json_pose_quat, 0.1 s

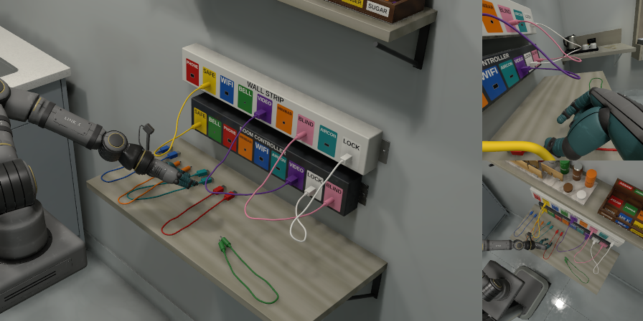R 501 -92 105, 81 -14 -57, -17 -99 -1, 15, tips 13 20 104, 13 59 106, 5 37 62. Base. Camera -462 -1205 1139, 60 58 -55, 71 -70 3
{"arm": {"position": [0.501, -0.092, 0.105], "rotation": [0.037, 0.883, -0.078, 0.461], "gripper": 0.015, "thumb": [0.013, 0.020, 0.104], "index": [0.013, 0.059, 0.106], "middle": [0.005, 0.037, 0.062]}, "base": [0.000, 0.000, 0.000]}

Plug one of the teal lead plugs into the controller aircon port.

{"arm": {"position": [0.527, -0.046, 0.062], "rotation": [0.042, 0.884, -0.083, 0.458], "gripper": 0.014, "thumb": [0.012, 0.020, 0.104], "index": [0.013, 0.058, 0.105], "middle": [0.005, 0.036, 0.062]}}
